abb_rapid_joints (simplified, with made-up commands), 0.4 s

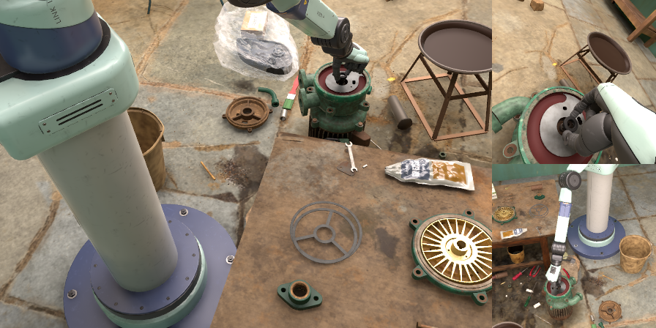R joints 5 118 35 23 -59 10 27, 715 75 321, -5 12 -99, 100 1 -5, 12, tips 15 29 124, 15 66 125, 6 45 62, -11 43 55, -22 41 51. Camera -54 -648 1187, 32 55 -77, 82 -57 -6
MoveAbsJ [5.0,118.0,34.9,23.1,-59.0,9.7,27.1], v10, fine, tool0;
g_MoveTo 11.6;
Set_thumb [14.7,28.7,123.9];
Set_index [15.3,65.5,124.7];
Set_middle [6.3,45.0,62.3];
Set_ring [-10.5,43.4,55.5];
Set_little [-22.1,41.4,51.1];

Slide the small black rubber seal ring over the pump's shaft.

MoveAbsJ [1.8,118.0,23.9,20.8,-33.9,8.7,14.4], v150, fine, tool0;
g_MoveTo 0.0;
Set_thumb [15.8,36.3,121.8];
Set_index [16.2,58.8,122.9];
Set_middle [6.3,45.0,62.2];
Set_ring [-10.8,43.7,55.2];
Set_little [-21.6,41.4,51.1];
